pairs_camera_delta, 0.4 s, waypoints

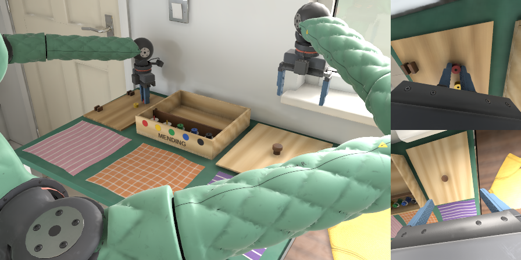R 294 -96 1055, 0 87 50, 84 27 -47, 110. L -203 -124 1529, -1 87 49, 53 42 -74, 20. Base. Camera 671, 0 -87 -50

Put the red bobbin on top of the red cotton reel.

R: position x=+0 y=+0 z=+0 | L: position x=+2 y=-64 z=-44 rotation rx=+0.1 ry=+0.7 rz=+0.4 grip=-6 | base forward=+0 left=+0 turn_left=+0.0
